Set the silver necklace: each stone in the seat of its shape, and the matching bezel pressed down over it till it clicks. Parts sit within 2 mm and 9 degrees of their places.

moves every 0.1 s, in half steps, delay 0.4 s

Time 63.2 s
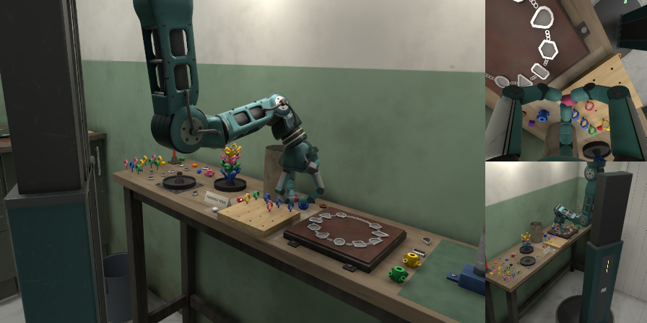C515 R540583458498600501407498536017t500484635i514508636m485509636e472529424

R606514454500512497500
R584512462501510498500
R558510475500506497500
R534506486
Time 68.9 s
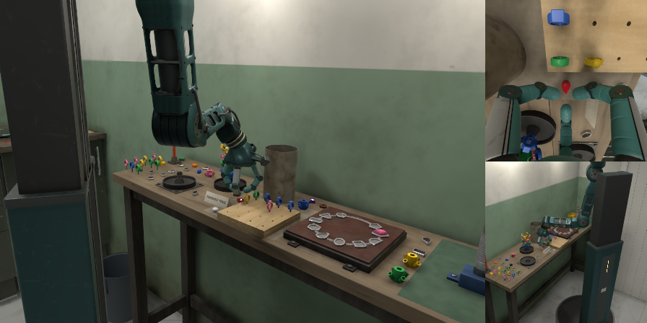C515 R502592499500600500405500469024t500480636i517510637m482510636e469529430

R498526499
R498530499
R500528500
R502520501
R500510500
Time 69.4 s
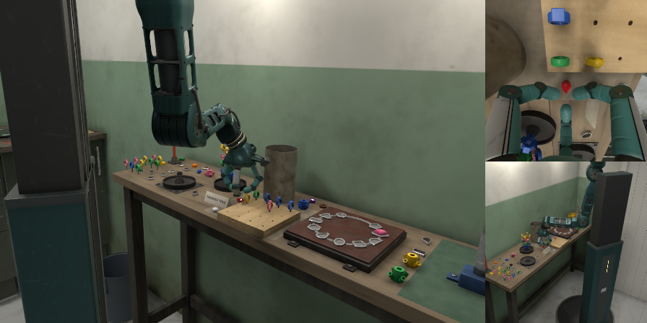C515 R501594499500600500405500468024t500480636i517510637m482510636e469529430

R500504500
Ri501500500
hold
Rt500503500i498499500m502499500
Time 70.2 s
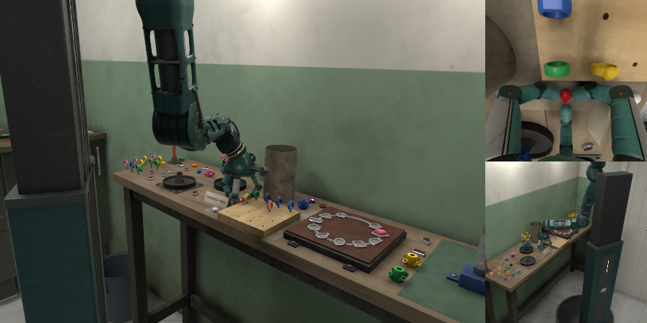C515 R501600499500600500405500468023t500480636i517510636m482510636e469529431

Rt500502498i496498497m503498497
Rm502499498
R500502500
Rt500501499i498498499m501500499
hold
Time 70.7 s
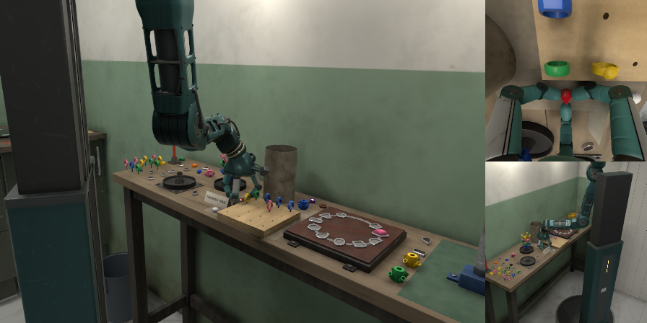C515 R501600499500600500405500468019t500482636i516509636m485509636e469529431

Rt500502499i497498499m502499499
R500500500
R500490500
R500476500500502500500
R501454496501514498500i497498498
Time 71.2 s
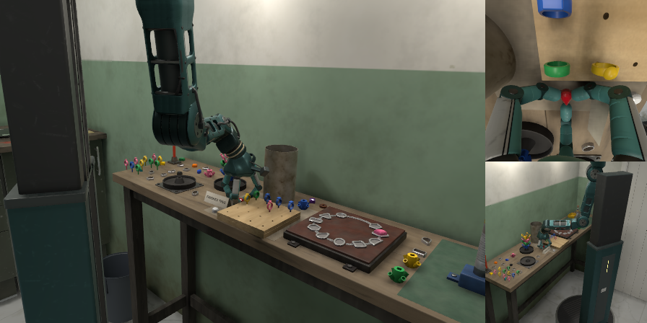C515 R501600499500600500405500468019t500482636i515509636m485509636e469529431

R500436487500530497500
R509434469500546497500
R523444449501560496500
R545464428501570498500
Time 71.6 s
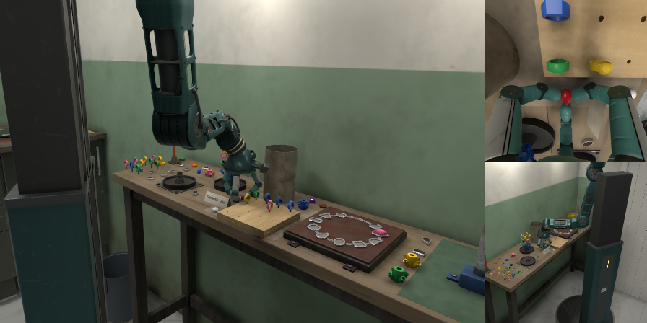C515 R501596499500600500405500470019t500482636i515509636m485509636e469529430

R566482414500574503500
R576494405500576503500
R580500403499576502500
R580504403499576502500
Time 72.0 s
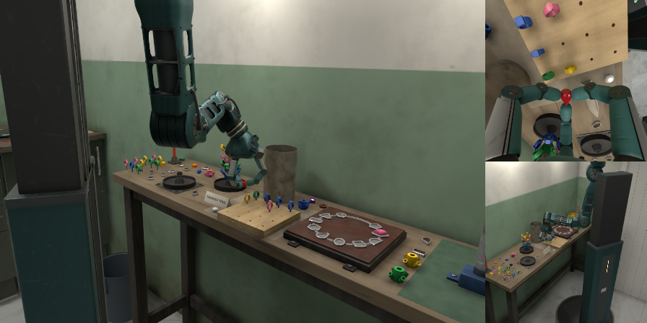C515 R505583491503600501400503507019t500482636i515509636m485509636e468529428

R580506403499574502500
R580512406497574500500
R580516406497574500500
R579520407498572499500
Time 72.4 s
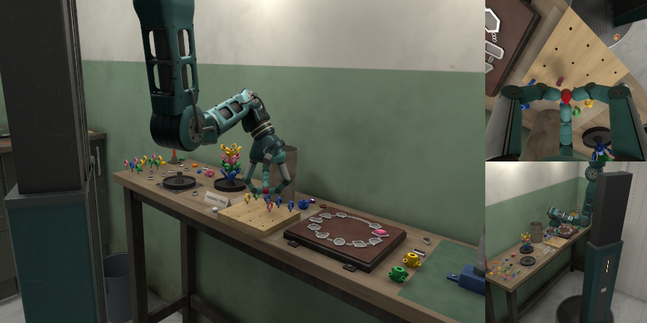C515 R523582467500600501425500566019t500482636i515509636m485509636e471529425

R574522411498566499500
R559518429497552500500
R543512450497538500500
R524506470498522499500i497497498
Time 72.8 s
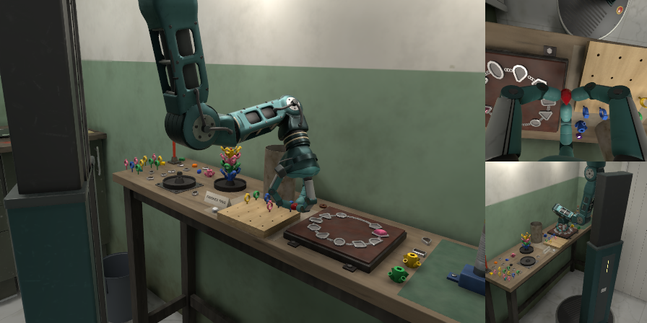C515 R538584449500600501464499593019t500482636i515509636m485509636e477529427

R510504487498510499500
R502502497i497497498
Ri497497498
Ri497497498
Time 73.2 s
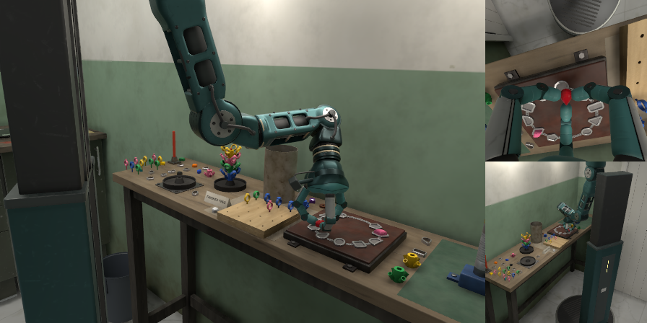C515 R549588436500600500499500600019t500482636i515509636m485509636e488526428

Ri497497498
Ri497497498
Ri497497498
Ri497497498
Ri497497498
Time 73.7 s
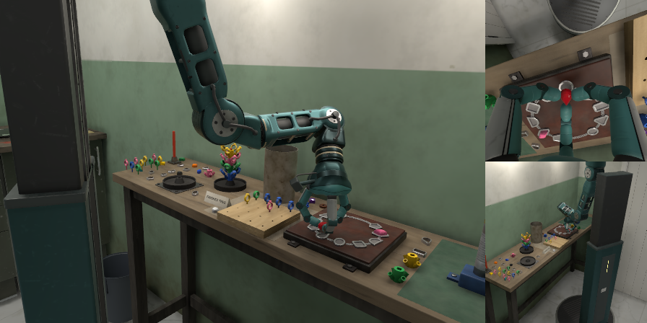C515 R550588435500600500502500600019t500482636i515509636m485509636e489526428

Ri497497498
R500508500i497497498
R500516500i497497498m501498499
R500516500i497497498
R500514500i497497497
R500512500i497497497
R500508500i498497498m501499499
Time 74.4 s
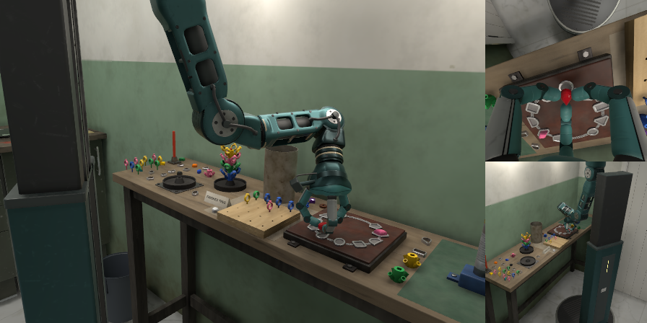C515 R550589435500600500502500600019t500482636i515509636m485509636e489526428

Rt500501500i499499500m500499500
Rt500499500i501500500m499500500
Rt500498500i501501500m499501500
R500500500t500498500i502501500m498501500
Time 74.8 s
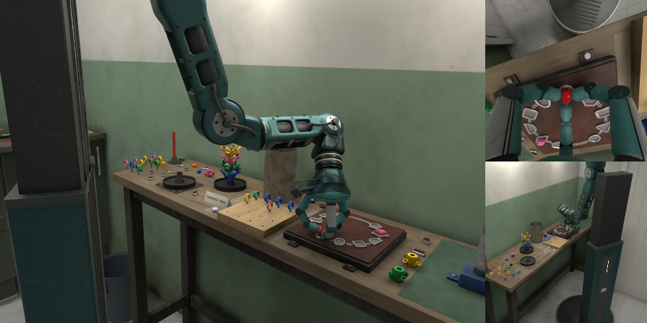C515 R550592435500600499502501600019t500482636i515509636m485509636e490526428

Rt500497500i502501500m498501500
Ri502501500m498501500
Ri502501500m498501500
hold
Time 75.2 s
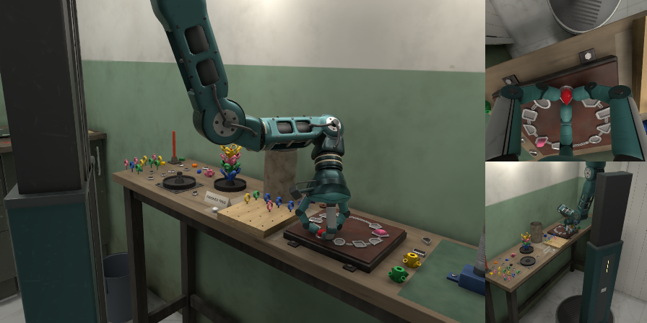C515 R550593435500600500502500600021t500481636i516509636m484509636e490526428

hold
hold
R500484500
R499466502500498500500t500502500i498499500m502499500
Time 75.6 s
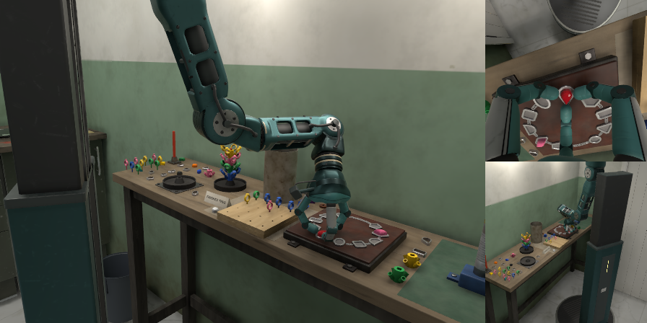C515 R550593435500600500502500600027t500478636i519511636m481511636e490526428

R489454507500480500500i498499499m502499499
R473452517500458500500i498499500m501499500
R443468536500438500500i498499499m501499499
R415488555500424500500t500502499i497498499m503498499
R401504567500416500500t500501500i499500500m501500500
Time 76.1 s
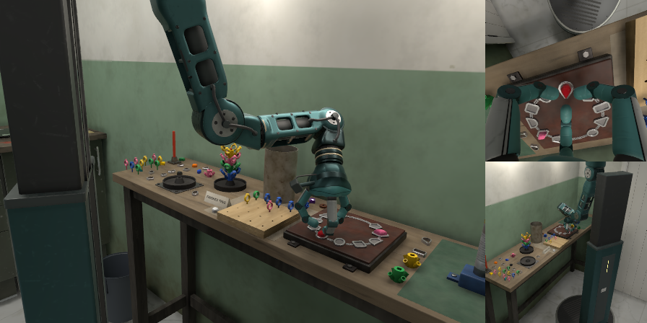C515 R550588435500600500499500600025t500479636i518511636m482510636e489526428

R394514572500414500500t500500501i501500501m500500501
R390520574502416501500t500499501
R390522574502418501500
R391520572502418501500
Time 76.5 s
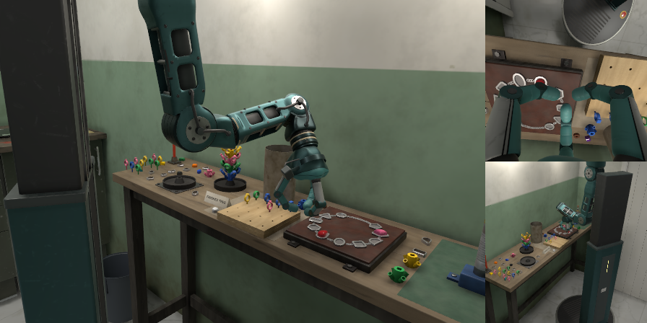C515 R536582444500600499452501588021t500481636i516509635m484509635e475529424

R391520572503416502500
R391520572502416504500
R395522570502420504500
R419522560503434502500
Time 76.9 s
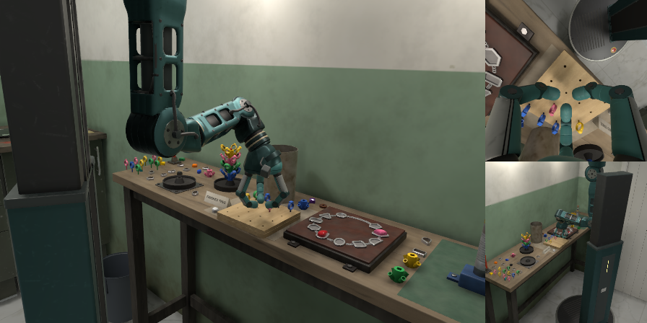C515 R512586460501600499409502542022t500480637i517510636m484509636e462529413

R444520545503452502500
R469514526500472503500
R487508513500488503500
hold
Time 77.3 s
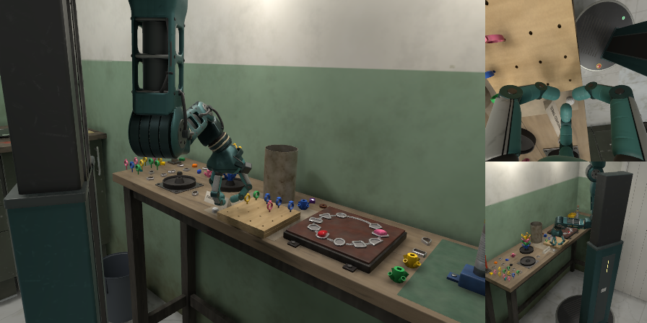C515 R490590475501600499402501482022t500480637i517510636m484509636e464529407

hold
hold
hold
hold
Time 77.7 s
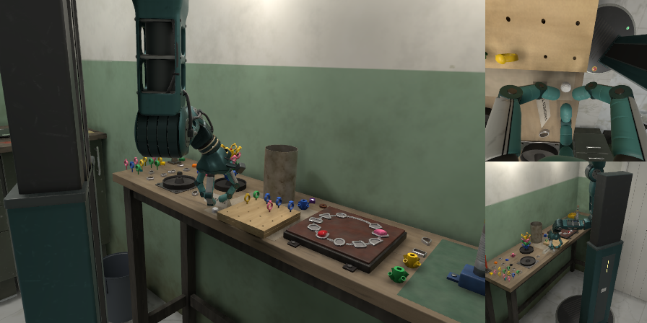C515 R484592480500600500407500464022t500480637i517510636m484509636e466529408

R500512500
R498526499
R500530500
R500528500
R500520500
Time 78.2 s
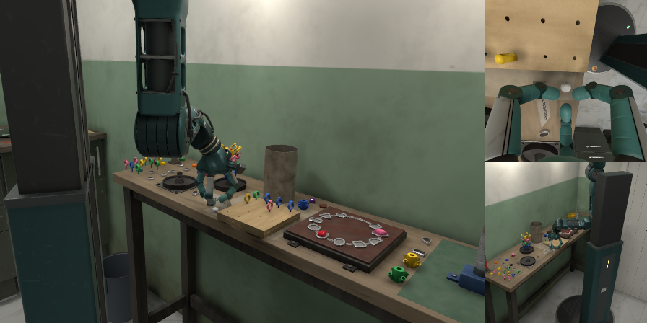C515 R484593480500600500407500465022t500480637i517510636m484509636e466529408

R500512500
hold
R500502500500502500500
Rt500503500i498499500m502499500
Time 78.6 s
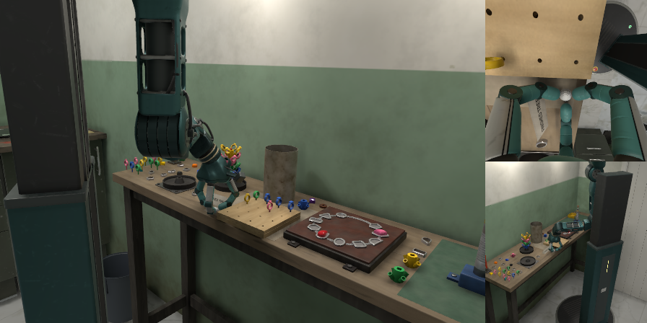C515 R484599480500600500406500465022t500480637i517510636m484509636e466529409

Rt500505500i496498500m504498500
hold
Rt500499500i500500501m504498500
Rm502499500
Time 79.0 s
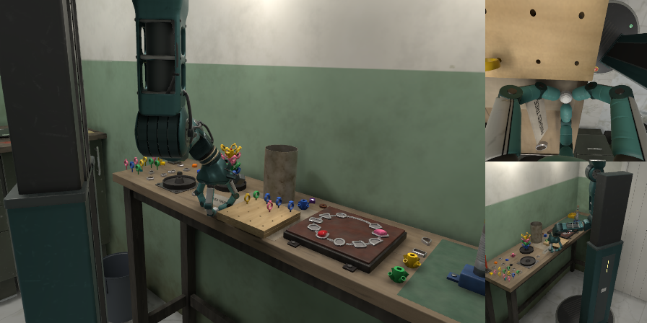C515 R484600480500600500406500465022t500481636i517510636m484509636e466529409

Rt500501499i497498499m502499499
Rt500503499i496498498m503499498
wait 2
R500490500
R500476500
